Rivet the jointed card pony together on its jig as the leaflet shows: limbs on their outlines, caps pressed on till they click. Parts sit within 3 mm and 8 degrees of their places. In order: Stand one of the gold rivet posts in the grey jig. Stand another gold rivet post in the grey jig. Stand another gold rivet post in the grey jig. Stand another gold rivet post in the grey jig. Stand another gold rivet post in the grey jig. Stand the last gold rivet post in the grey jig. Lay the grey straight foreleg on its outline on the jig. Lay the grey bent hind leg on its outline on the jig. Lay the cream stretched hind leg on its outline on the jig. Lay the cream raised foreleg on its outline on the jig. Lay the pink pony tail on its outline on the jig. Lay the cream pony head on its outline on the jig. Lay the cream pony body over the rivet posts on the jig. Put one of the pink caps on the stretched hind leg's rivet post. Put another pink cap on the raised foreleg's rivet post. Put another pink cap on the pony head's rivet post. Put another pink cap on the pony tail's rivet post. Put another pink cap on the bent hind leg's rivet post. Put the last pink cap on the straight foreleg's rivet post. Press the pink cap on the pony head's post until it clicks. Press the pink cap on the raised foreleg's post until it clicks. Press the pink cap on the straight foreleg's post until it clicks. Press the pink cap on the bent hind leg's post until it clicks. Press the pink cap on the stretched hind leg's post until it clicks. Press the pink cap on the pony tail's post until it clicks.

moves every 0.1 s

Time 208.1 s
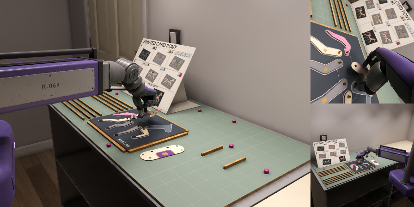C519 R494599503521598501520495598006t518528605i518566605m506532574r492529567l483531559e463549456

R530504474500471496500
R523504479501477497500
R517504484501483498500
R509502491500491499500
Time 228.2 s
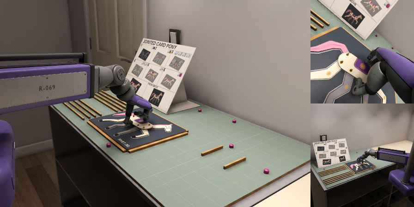C519 R485607503496600502581502558023t516518607i516579605m507532570r492529564l483531557e453553462

hold
R500500497500501500500
hold
R499499499t499506498i501494499r500500498l501500500
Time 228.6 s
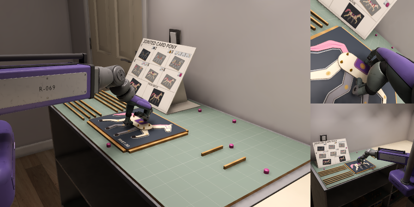C519 R485607503496600502582502557023t516518607i516579605m507532570r492529564l483531557e453553461

hold
R500500500
hold
hold
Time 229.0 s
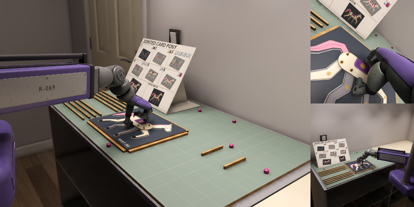C519 R485607503496600502582502557023t516518607i516580605m507532570r493529564l483531556e453553462

hold
R500499499t500502499i501496499r500500499
R500497499t501500500i500499500r500500501
Rt500499500i500501501r499500500
R500497499i499501502r500500499
R500498499t499497501i499502503m500500502r500500501l500500502
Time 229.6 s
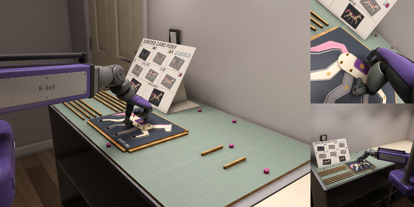C519 R485607503496600502582502557024t516517607i516580606m507532570r492529564l483531556e453553462

R500497499t499493505i499505507m500501508r500501507l500500506
R500495499t499495504i499503505m500502509r499501506l500499507
R500492499t500497503m500502509l499501506
R501487499t500499501m499502508r499501503l499501505
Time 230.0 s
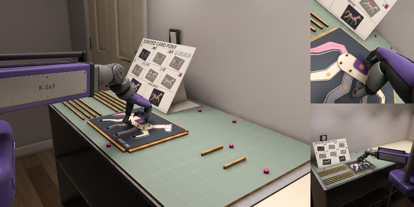C519 R485605503496600502582502557032t515512611i515584612m507534579r492530571l483531563e453552462

R503484500500499500500t500502497i500498497m499502508r499502507l500502508
R513486507500497499500t501506495i501495493
R525491515500494499500t502509494i502492493
R541495525500490499500t502510496i502491496
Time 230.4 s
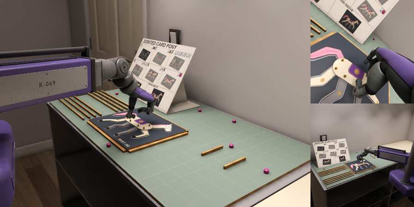C519 R489601506496600502580502560025t516517607i516579606m506536587r491532578l482532570e457548464

R551497531500488499500t501510498i501490499
R557499535500487499500
R558499535500487499500t500502499i500495500
R558499536500486499500i501496499
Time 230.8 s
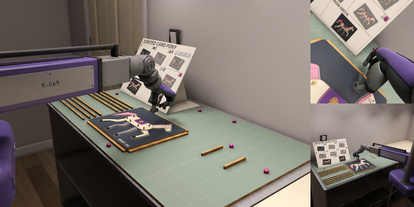C519 R509600518497600500569502572011t517527604i517569605m506536587r491532579l482532570e478548476

R558499536500486498500t500500499
R560499536501486498500t500503500i500498500
R559499536501486498500t500501500i500498500
R556501534501487498500t501507498i501492497m500499497r500499496l501500498
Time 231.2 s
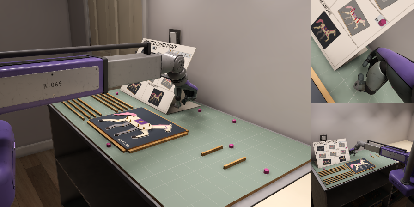C519 R531600532498600499555502584008t517528604i518566605m506536587r491532579l482532570e503548489

R551504531501488498500t500502500i500499500m500501500r500499499l500500501
R541507524501491499500i499502501m500501501
R531507518501493499500r500500501
R517505509501496499500i500502500
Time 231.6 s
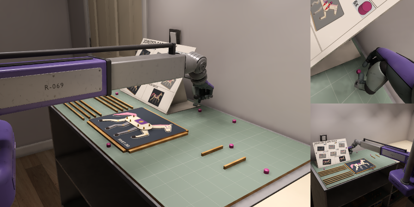C519 R547603543499600499543501590006t517530604i518565605m506536587r491531578l482532570e521551498

hold
hold
hold
hold
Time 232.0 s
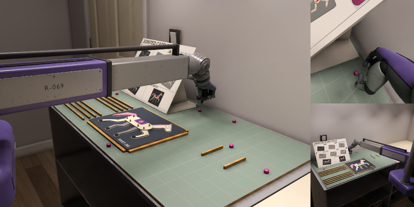C519 R549603544500600500542500591006t517530604i518566605m506537587r491531579l482532571e523551499

R499506499
R499513499
R499517499
R500515499
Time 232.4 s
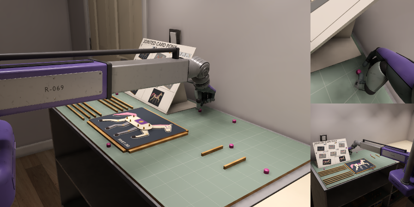C519 R549608544500600500542500591006t517530604i518566605m506537587r491531579l482532571e523555499

R500511499
R500509498
hold
hold
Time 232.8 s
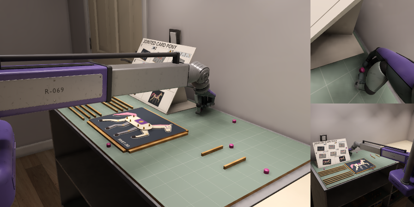C519 R549611544500600500542500591006t517530604i518566604m506537587r491531579l482532571e523558499

R499500499
Rt500503500i500497500
Rt500505500i500496500
hold
Ri500496500
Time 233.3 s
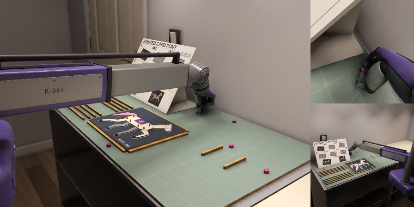C519 R549612544500600500542500591001t517534604i518564604m506536587r491531579l482532571e523559499

Ri500496500
Rt500501500i500496500
Ri500500501
Rt500500499i500498499m500500499r500500498l501500500
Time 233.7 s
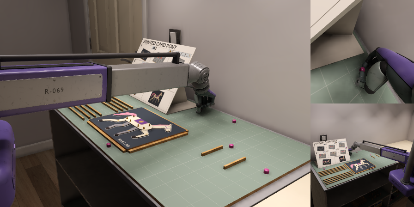C519 R549611544500600500542500591000t517535604i518562604m506536587r491531579l482532571e523559499

Rt501502498i501496498m500498496r500499496l501500497
Rt501503498l502499496
R499499498t501504498i501495498m500498496r500499496l502499496
R499497498m501498496r500499496l502500496
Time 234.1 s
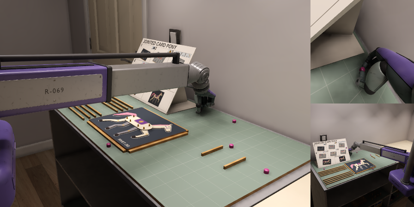C519 R549612544500600500542500591000t518535603i519560603m506535583r491531575l483531566e523559499

R500496499m501498496r500499496l501500496
R500496499t500504499m500499496r500499496l501499496
Rm500499496r500499496l501499496
Rt500504498m500499496r500499496l501500496
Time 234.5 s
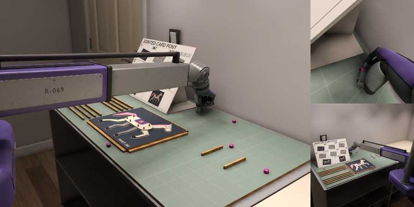C519 R549611544500600500542500591000t518536604i519560604m507533578r491529571l484530561e523558499

Rm500499496r500499496
R499497499m500499496r500499496
R499489499m500500496r500500496l500501499
R498479497
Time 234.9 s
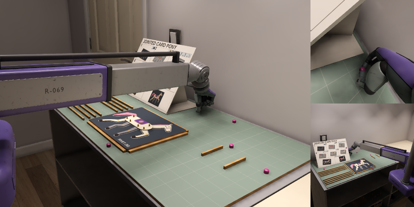C519 R549610544500600500542500591000t518536603i519560604m507532573r492528567l484531557e523557499

R493466491500499500500
R487456485500498500500m500501498r500500497
R481450479500497500500
R477451476500497500500
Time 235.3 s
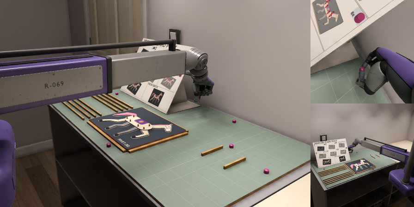C519 R545596539500600500540500592000t518536603i519560604m507533570r492529565l483531557e519545495

R471462472500496500500
R465477469500496501500
R460497468500495501500
R457511471500495501500
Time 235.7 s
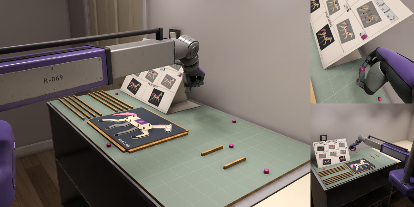C519 R533586529500600500535500594000t518536603i519560604m507533570r492528565l483531557e509537483

R452516475499494500500
R447513479499494500500
R441513482500493500500
R437516484500492501500
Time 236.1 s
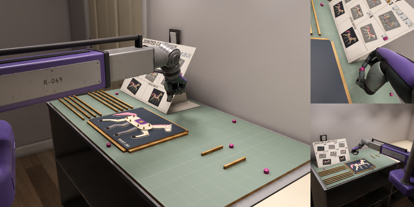C519 R514592521501600500528500596000t518536603i519560604m507533570r492528565l483531557e492542474

R435519486500492501500
R435518487500492501500
R436514488500492501500
R441508489499492501500
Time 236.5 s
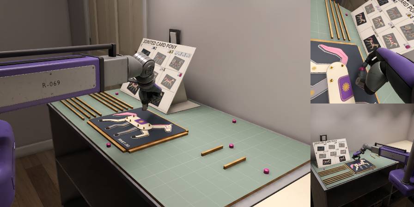C519 R490599516500600500518500598000t518536603i519560604m507533570r492528565l483531557e472547468

R452505491499494501500
R465505493500496501500
R480503495
R492501497500499500500
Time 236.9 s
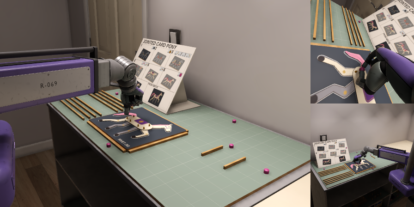C519 R475601513500600500512500599000t518536603i519560604m507533570r492528565l483531557e461549464

R499499499
hold
hold
hold
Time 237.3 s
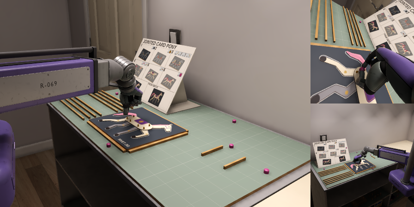C519 R475601513500600500512500599000t518536603i519560604m507533570r492528565l483531557e461549464

R500503500
R500508500
R500510500
R500509499
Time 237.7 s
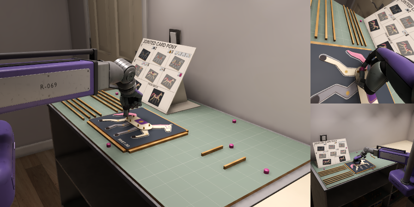C519 R475604513500600500512500599000t518536603i519560604m507533570r492528565l483531557e461551465

R500507499
R500505499
R500502499
hold
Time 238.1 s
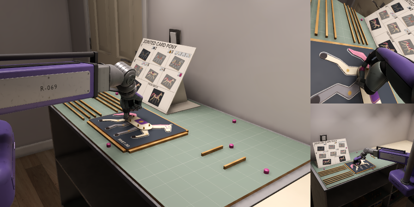C519 R475606513500600500512500599000t518536603i519560604m507533570r492528565l483531557e461553465

hold
R500501499t501506497i501494497m500500501r500501498
Rt501507497i501493497m500500502r500501499l500500502
R500501499t500502499i500498499m500500501r499500500l500500501
Rt500499500i500501500m500500499r500499500l500500499
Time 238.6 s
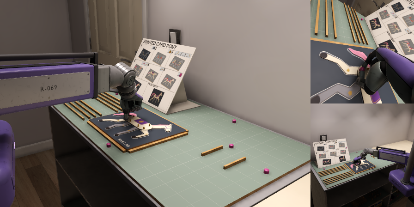C519 R475606513500600500512500599000t518536604i519560604m507533571r492529565l483531557e461553465

Ri500501500l500500499
Rt500499500i500501500
Rt500498500i500501500
Rt500496500i500503500
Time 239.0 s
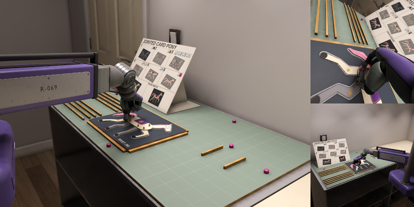C519 R475607513500600500512500599000t518534604i518562604m507533570r492528565l483531556e461553465

Rt500495500i500504500
Rt500497500m500501507r500501505l500500505
Rm500501511r500501506l500500509
Rm499502511r500500506l500500510
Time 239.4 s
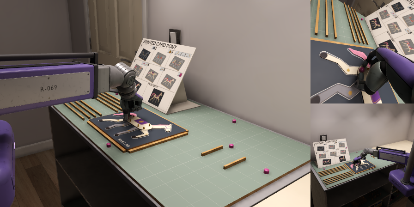C519 R475607513500600500512500599005t518530604i518566604m507533576r492529569l483531561e461553465

R500496499m499503508r499502507l500500504
R500492499i499500501m500502506l500501502
R500486499m500501503r499502504l500501502
R502483499m500501502l500501505
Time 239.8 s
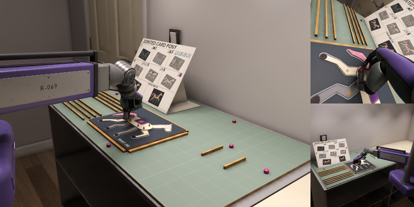C519 R475604513500600500512500599006t518530604i518567605m506536585r491531576l482532566e461551465

R514483499500502500500m500501502
R530485499500504500500
R549490499501507500500
R560495499501508500500
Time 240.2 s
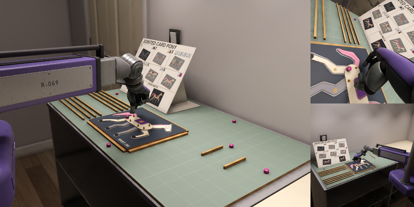C519 R484599514500600500516500599007t518530604i518567605m507536587r491531578l482532569e468547466

R568498498500510500500
R570498498500510500500
R571499498500511500500
R572499499500511499500
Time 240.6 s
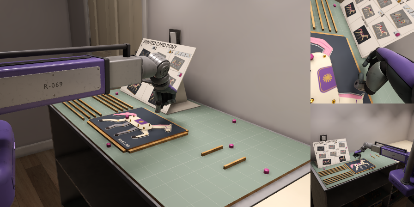C519 R510599513499600500528500596007t518530604i518567605m507536587r491531578l482532569e488547468

R572499499500511499500
R571499499500510499500
R571499498500511499500
R572499499500511499500
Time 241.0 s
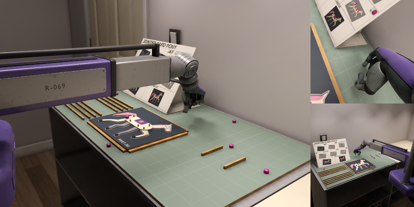C519 R536599514499600500541501591007t518530604i518567605m507536587r491531578l482532569e510547471

R572498499500511499500
R570499499501510499500
R567503498501510499500
R560508498500509499500
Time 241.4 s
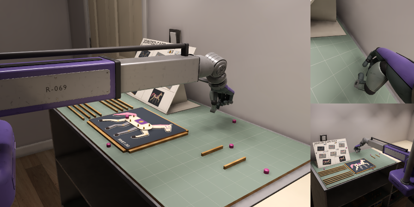C519 R563599514499600500553501585007t518530604i518567605m507536587r491531578l482532569e531548473

R549511498500508499500
R536510499500506499500
R520507499
hold
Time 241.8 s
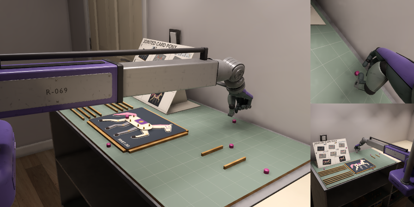C519 R578603514499600500559501580007t518530604i518567605m507536587r491531578l482532569e544551475

hold
hold
hold
R499506499
